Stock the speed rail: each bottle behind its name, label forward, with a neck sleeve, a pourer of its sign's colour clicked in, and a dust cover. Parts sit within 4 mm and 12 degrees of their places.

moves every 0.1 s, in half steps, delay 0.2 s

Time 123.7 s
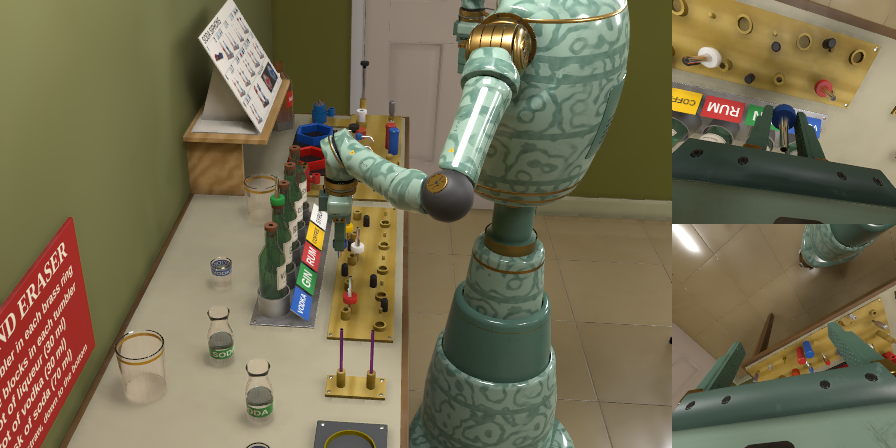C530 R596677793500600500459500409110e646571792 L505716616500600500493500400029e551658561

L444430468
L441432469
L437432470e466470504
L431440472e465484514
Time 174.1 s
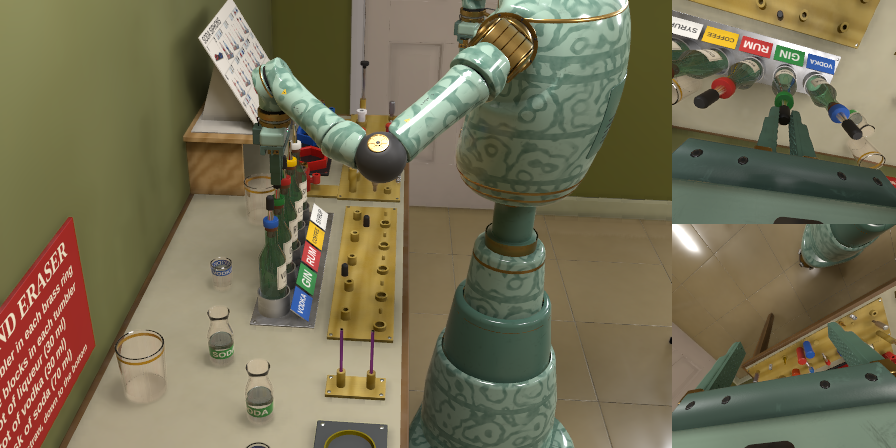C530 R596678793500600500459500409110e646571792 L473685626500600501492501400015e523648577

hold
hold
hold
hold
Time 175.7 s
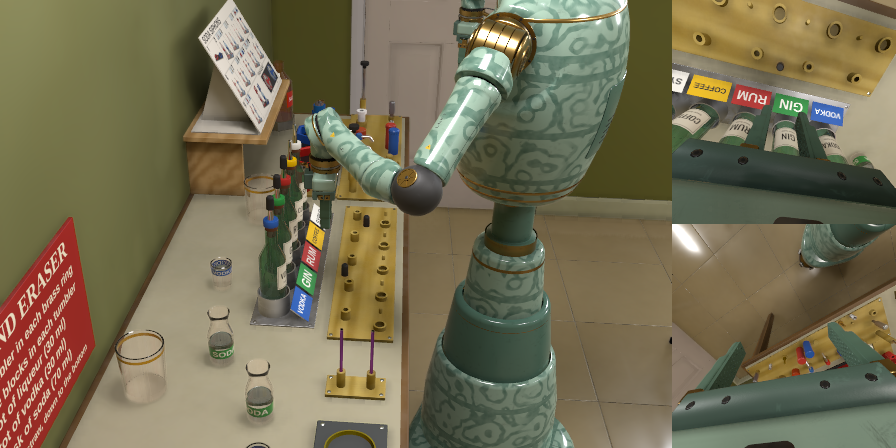C530 R596677793500600500459500409110e646570792 L499713631501600500492500400033e541663572

L533574510
L521552508
L509528504498500499500
hold
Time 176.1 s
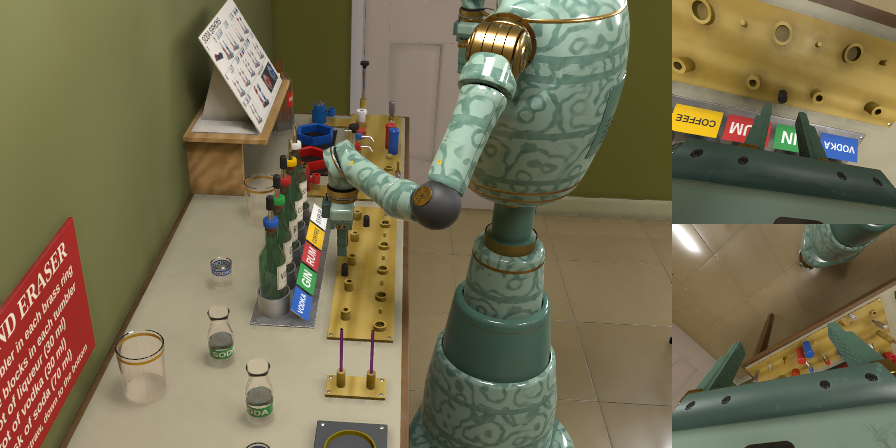C530 R596677793500600500459500409110e646570792 L509733634501600500492500400033e550671576

L500500500
hold
L500502500
L498518499501498503500
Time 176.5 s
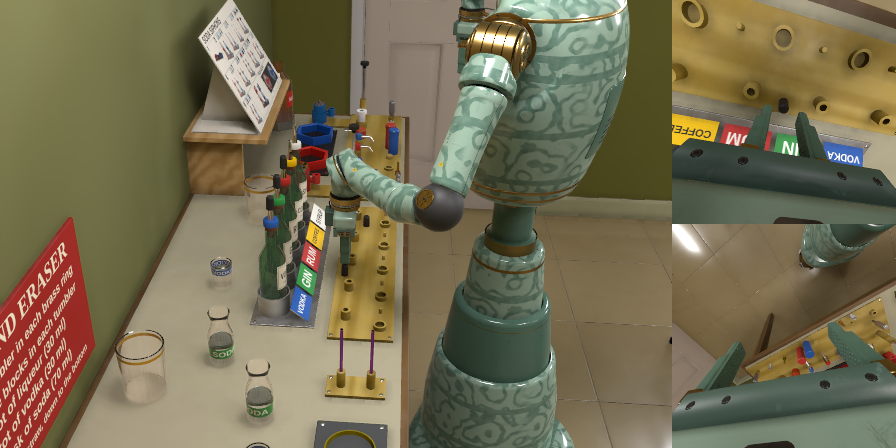C530 R596677793500600500459500409110e646570792 L510737635501600499492500400033e551673577

L498534499
L500536500
L500528500
L500516500
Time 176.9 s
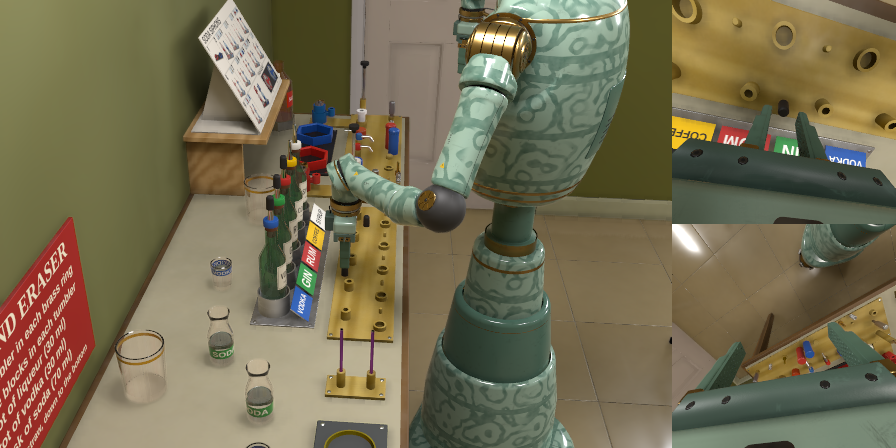C530 R596677793500600500459500409110e646570792 L510741635500600500493500400033e553674578

L500506500
hold
L501500498500500500477
hold
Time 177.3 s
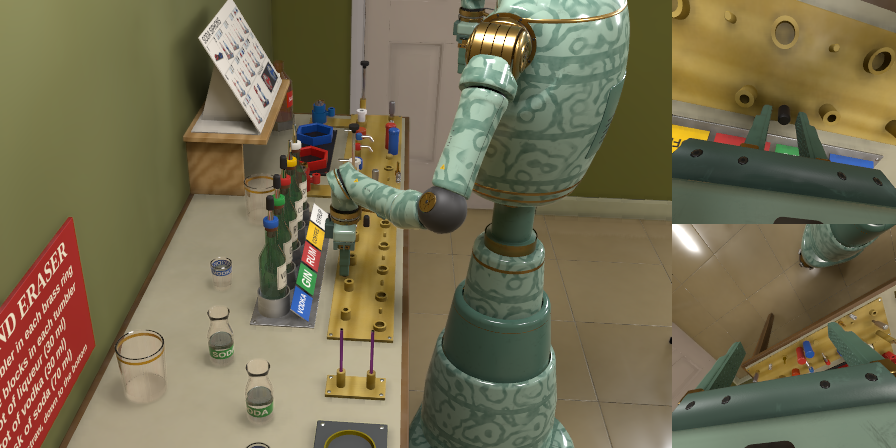C530 R596677793500600500459500409110e646570792 L509745635500600500493500400033e553675579

L500498500
hold
hold
L500500500500500500494
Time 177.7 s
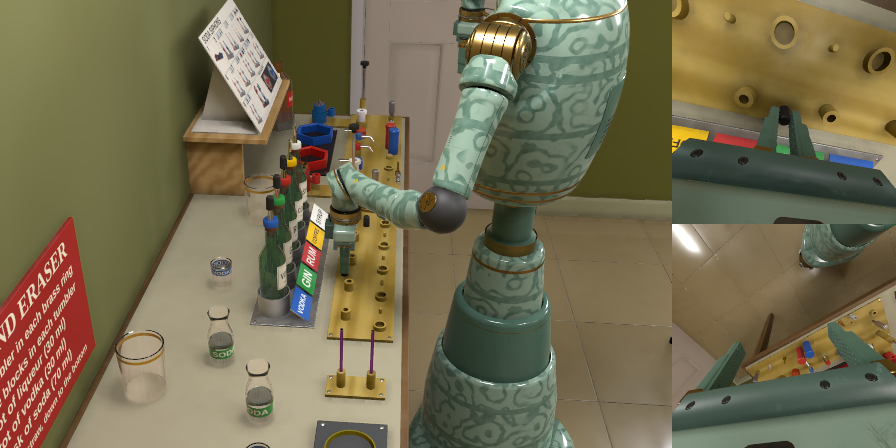C530 R596677793500600500459500409110e646570792 L510745635500600500493500400015e553675579

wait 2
L500468500
L499436502
L495416507
L489404517
L481398527
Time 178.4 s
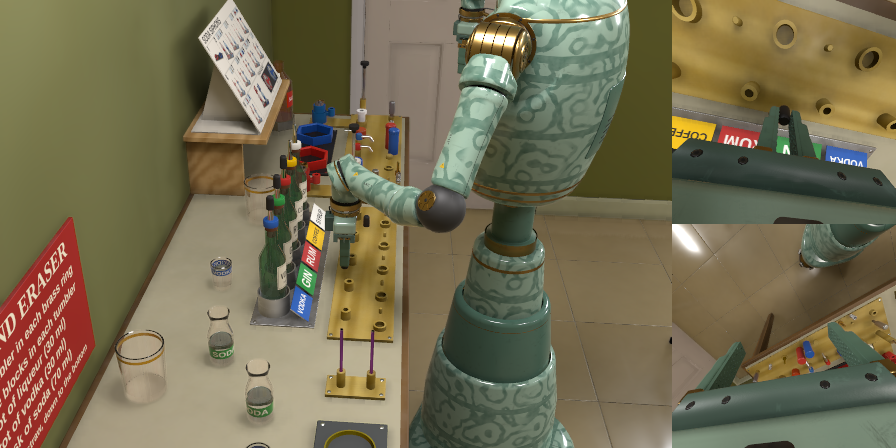C530 R596677793500600500459500409110e646570792 L509738635500600500493500400015e552673577

L477402534
L473404539
L471404543e433470530
L471406543
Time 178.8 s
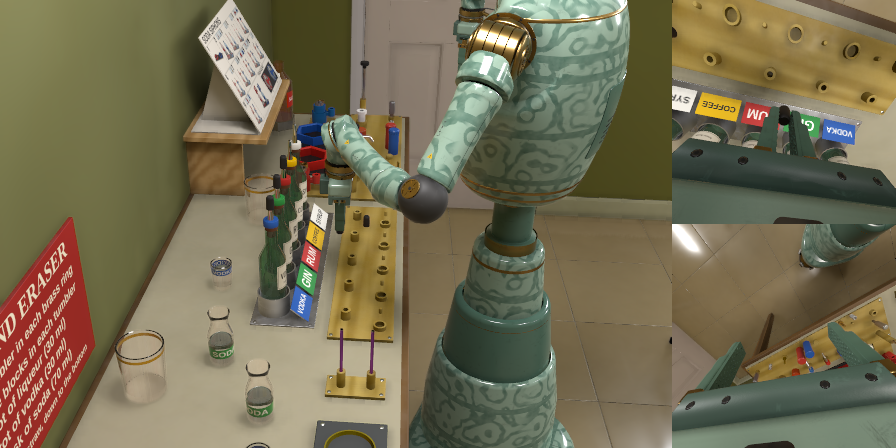C530 R596677793500600500459500409110e646570792 L506717640500600500493500400015e542668577

L470408544502500501500
L468410546
L465412547e434446544
L460418549e437438547
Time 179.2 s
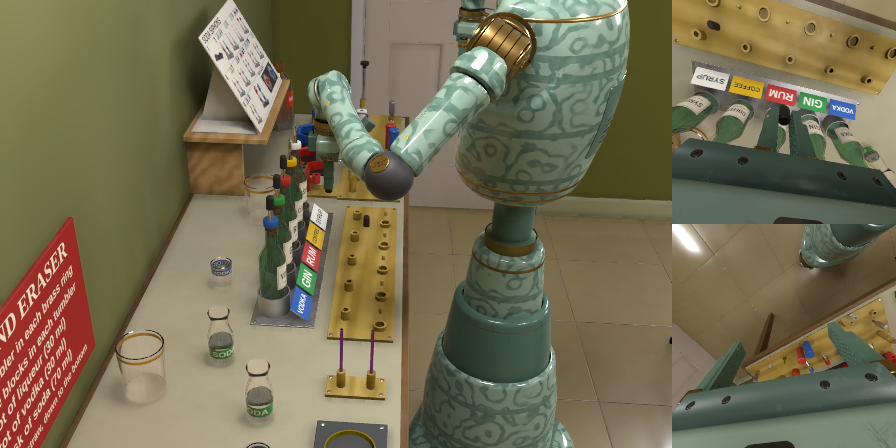C530 R596677793500600500459501409110e646570792 L500696650499600500493500400015e526659584

L454426555e442434553
L444440562e452446565
L437458564e462458571
L443480555
